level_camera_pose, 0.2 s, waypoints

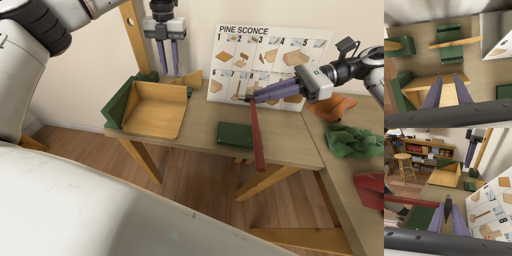R 228 285 361, -85 50 14, 16 0 99, 21. L -85 270 503, 1 100 0, 99 -1 -16, 32. Base. Head 20 52. Camera 414, 0 79 62, 100 0 0
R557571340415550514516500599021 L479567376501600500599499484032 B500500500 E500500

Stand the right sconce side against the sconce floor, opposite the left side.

R557571340415550514516501599000 L484567377500600500583499444032 E499500
